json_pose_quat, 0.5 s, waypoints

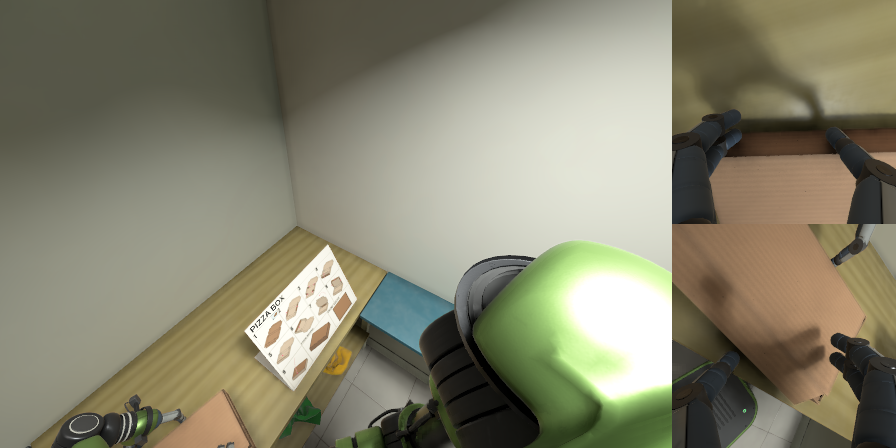R 294 177 928, 60 20 -78, 77 -43 48, 100, tips 0 -59 146, 12 58 146, -12 58 147. L 487 311 901, 0 0 -100, 6 -100 0, 93, tips 0 56 145, 12 -54 147, -12 -55 146. Base. Head -33 41. Camera 102 -46 1832, 63 -41 -66, -54 -84 0
{"right": {"position": [0.294, 0.177, 0.928], "rotation": [0.089, 0.783, 0.525, 0.321], "gripper": 0.100, "thumb": [0.000, -0.059, 0.146], "index": [0.012, 0.058, 0.146], "middle": [-0.012, 0.058, 0.147]}, "left": {"position": [0.487, 0.311, 0.901], "rotation": [0.002, 1.000, 0.029, 0.001], "gripper": 0.093, "thumb": [0.000, 0.056, 0.145], "index": [0.012, -0.054, 0.147], "middle": [-0.012, -0.055, 0.146]}, "base": [0.000, 0.000, 0.000], "head": [-0.571, 0.723]}

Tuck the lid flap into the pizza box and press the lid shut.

{"right": {"position": [0.308, 0.181, 0.946], "rotation": [0.087, 0.780, 0.527, 0.327], "index": [0.012, 0.058, 0.147]}, "left": {"position": [0.484, 0.312, 0.898], "rotation": [0.003, 1.000, 0.030, 0.002], "index": [0.012, -0.055, 0.147], "middle": [-0.012, -0.054, 0.147]}}
